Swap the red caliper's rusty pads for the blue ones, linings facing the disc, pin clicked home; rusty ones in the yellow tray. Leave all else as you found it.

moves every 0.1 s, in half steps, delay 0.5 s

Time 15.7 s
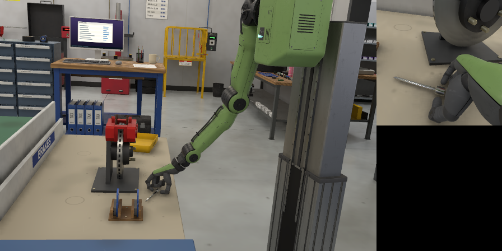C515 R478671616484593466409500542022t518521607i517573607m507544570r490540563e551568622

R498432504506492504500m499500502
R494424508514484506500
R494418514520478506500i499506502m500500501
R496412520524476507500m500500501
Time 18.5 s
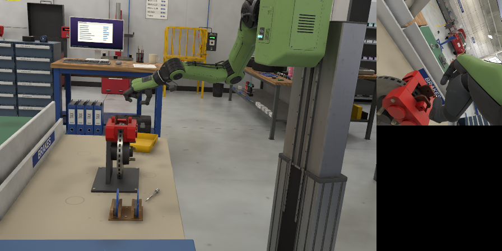C515 R451581634470587540405479475018t517524607i517570608m506544574r490540566e550546662

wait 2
B500500501
B499500505
B497500510
B496500516
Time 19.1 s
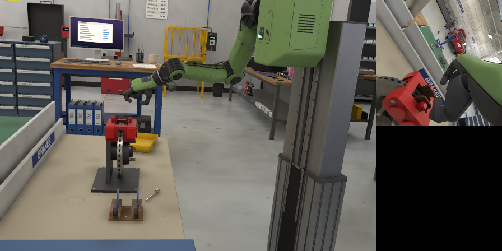C515 R451581634470587540405479475018t517524607i517570608m506544574r490540566e550546662

R502498500 B495500521
R500498498 B493500526
B492500531
B491500536
B490500541
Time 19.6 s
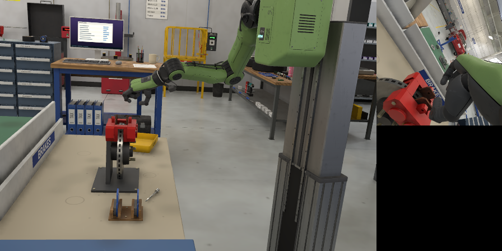C515 R450581631470587539406479473018t517524607i517570608m506544574r490540566e548546661

R500500498 B488500546
B487499550
B486499554
B485499558
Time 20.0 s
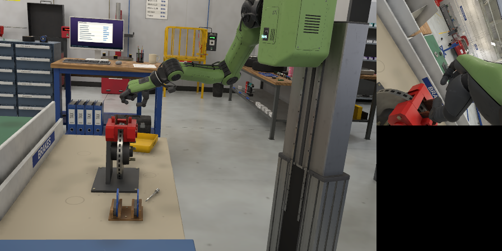C515 R448581620466587536409479465018t517524607i517570608m506544574r490540566e543546658

B484499562
B484499565
B483499568
R500500498 B482499571
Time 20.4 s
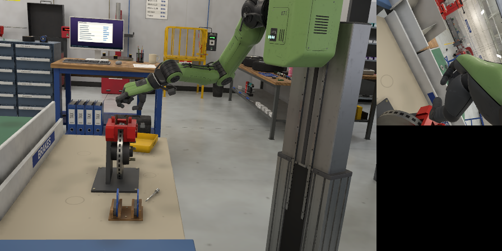C515 R447581601462587531414479453018t517524607i517570608m506544574r490540566e535547651

B481499575
B480498577
B480498579
B479498581
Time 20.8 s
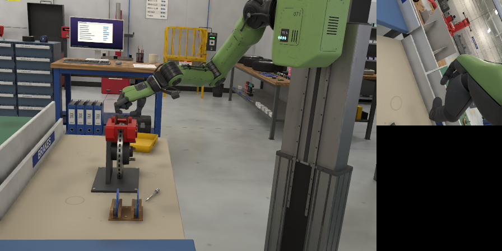C515 R450581575456587523425479437018t517524607i517570608m506544574r490540566e526547641

B479498582
B478498583
B478498584
B478498586
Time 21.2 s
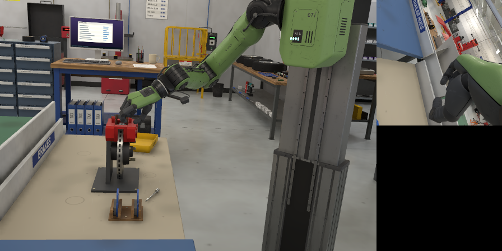C515 R460581546452587513441479422018t517524607i517570608m506544574r490540566e519547628

B479498585
B479498585
B478498585
B478498585
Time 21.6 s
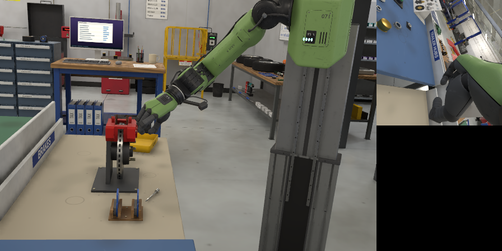C515 R478581518451587500463479409018t517524607i517570608m506544574r490540566e515547611

R502498502 B479498583
B479498582
B479498580
B480498578
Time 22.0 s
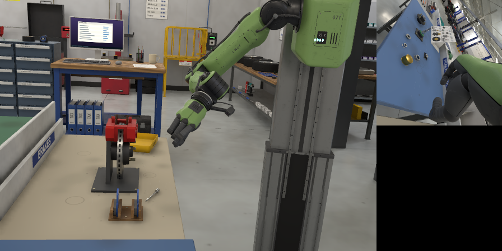C515 R503581494452587487488479403018t517524607i517570608m506544574r490540566e515547594

B481498576
B481498574
B482498570
B483498567
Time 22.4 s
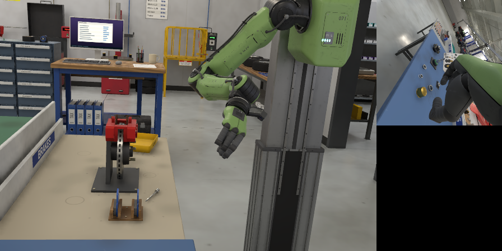C515 R534581478457587476513479403018t517524607i517570608m506544574r490540566e519547578

R498500500 B484498563
B485498561
B486498557
B487498552
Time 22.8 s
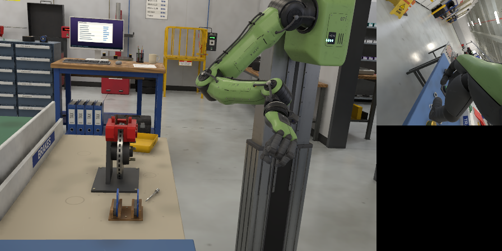C515 R563581471464587467535479409018t517524607i517570608m506544574r490540566e526547565

B488498547
B489498543
B490499539
B491499535
